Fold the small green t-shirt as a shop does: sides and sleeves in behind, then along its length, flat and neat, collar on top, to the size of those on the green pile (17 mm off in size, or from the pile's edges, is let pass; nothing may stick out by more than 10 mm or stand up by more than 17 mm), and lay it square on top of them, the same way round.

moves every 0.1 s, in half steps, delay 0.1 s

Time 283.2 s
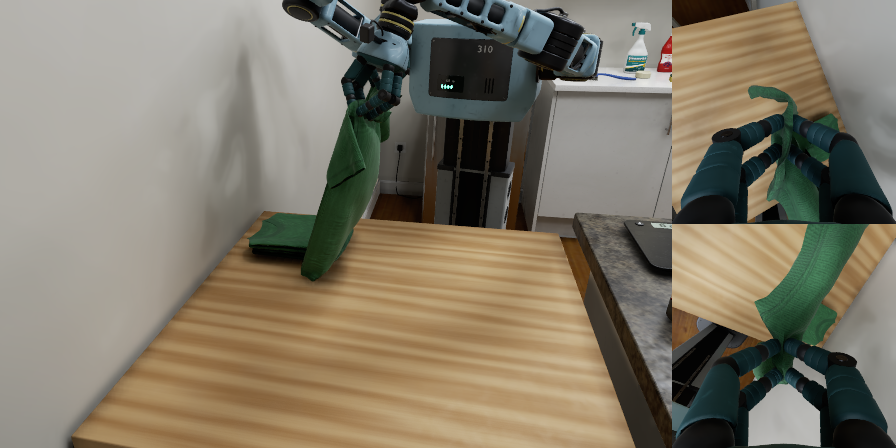C526 R521550521482598499405482475000t518490629i519507628m481507628r481492629e484509580 L510553473462590479421480558000t518509628i519494628m481492629r481507628e599530506

R491444504499510504500e526454522 L491444506498494509500
R491448504499510504500e528456522 L493450506498494509500
R493452504499510502500e528462520 L495454505498494507500
R495458503499508502500e522470515 L495458505498496507500
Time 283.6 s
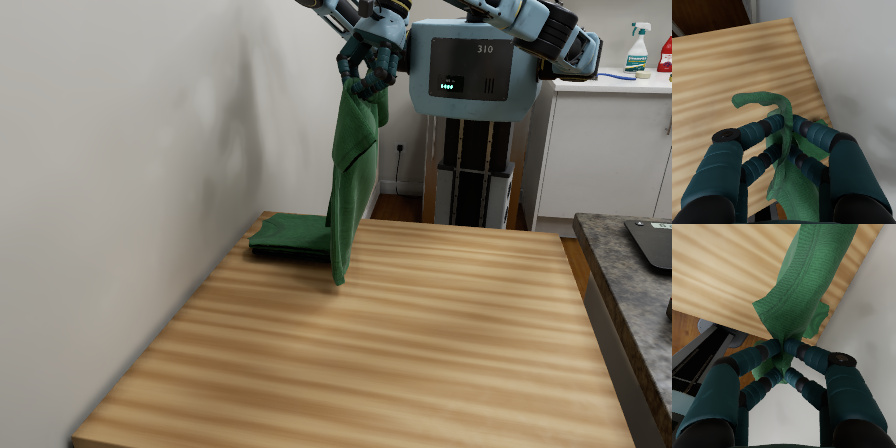C526 R519542522480598500404480481000t518490629i519507628m481507628r481491629e488502584 L508545474459588477420477555000t518509628i519494628m481492629r481507628e598526509

R499470502 L497470505
hold
hold
R502498501
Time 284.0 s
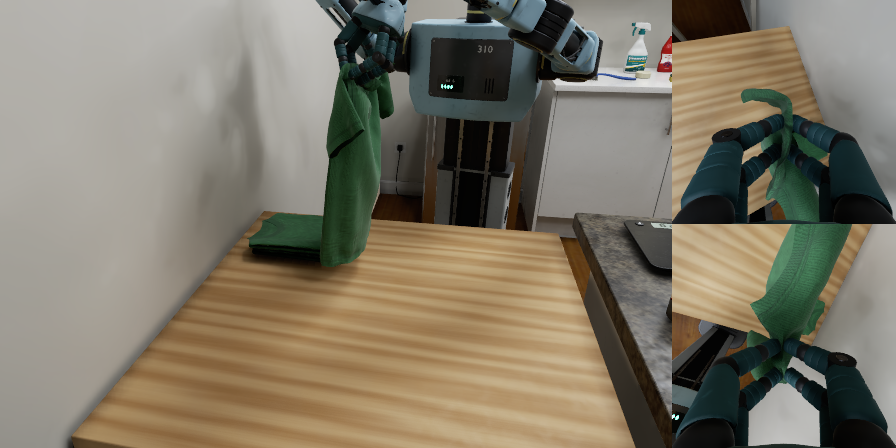C526 R518537522479598500404479484000t518490629i519507628m481507628r481491629e490500585 L507540474457587476420475554000t518509628i519494628m481492629r481507628e597524511

hold
hold
R503498503
hold
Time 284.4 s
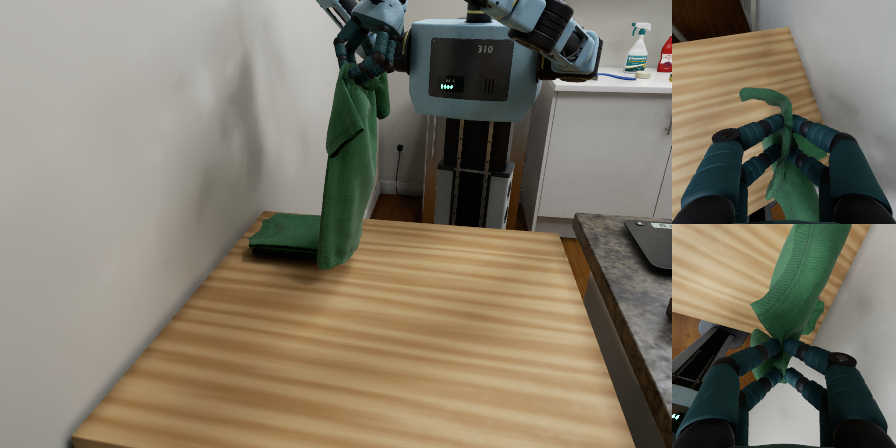C526 R518537522479598500404479484000t518490629i519507628m481507628r481491629e490500585 L507540474457587476420475554000t518509628i519494628m481492629r481507628e597524511

R503498503 L507500502
hold
hold
hold
